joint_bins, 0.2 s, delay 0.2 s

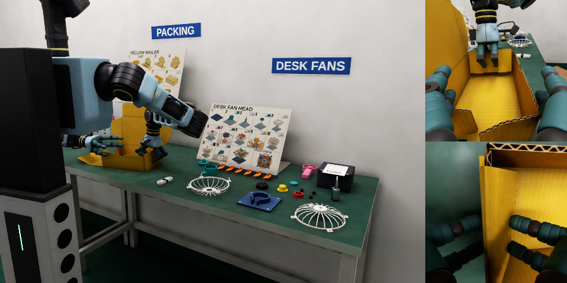R joints 50 33 -71 99 61 -84 -30, 436 -81 24, 0 13 -99, -1 99 13, 26, tips 19 -22 109, 19 21 108, -19 20 108, -19 -21 109. L joints 11 46 -37 89 138 -63 -20, 409 101 91, 3 -100 -8, -100 -2 -8, 112, tips 19 66 131, 19 -66 131, -19 -66 131, -19 65 131. Torso joints 716. Base. Camera -736 -784 455, 92 32 -24, 33 -94 0

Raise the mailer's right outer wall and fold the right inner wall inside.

128 127 127 127 127 128 128 36 128 128 128 128 127 128 128 127 128 128 129 128 128 128 128 128 128 128 128 255 128 128 128 128 128 128 128 128 128 128 129 128 128 128 128 128
